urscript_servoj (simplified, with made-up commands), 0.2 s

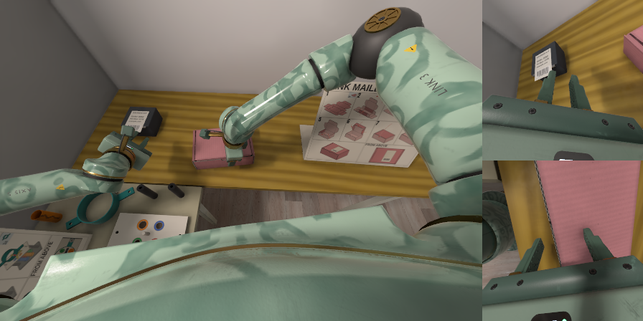R joints 98 9 -127 101 84 -55 25, 428 -9 862, 19 14 -97, 98 1 19, 70. L joints 67 66 -101 128 12 -76 73, 483 279 941, 87 2 -50, -35 -67 -65, 25. Torso joints 360. Base. Head -8 62. Camera 122 -9 1377, 47 -7 -88, -14 -99 0
right: servoj([1.7172, 0.1648, -2.2121, 1.7622, 1.4743, -0.9634, 0.4445])
right: rq_move(93)
left: servoj([1.1723, 1.1456, -1.7643, 2.2400, 0.2056, -1.3335, 1.2704])
left: rq_move(197)
set_torso([0.360])
set_base([0.000, 0.000, 0.0000])
set_head([-0.1408, 1.0810])

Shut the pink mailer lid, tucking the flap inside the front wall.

right: servoj([1.6758, 0.1746, -2.1847, 1.7126, 1.5280, -0.9752, 0.3653])
right: rq_move(92)
left: servoj([1.2330, 1.1808, -1.8198, 2.1572, 0.1376, -1.1398, 1.0724])
set_torso([0.358])
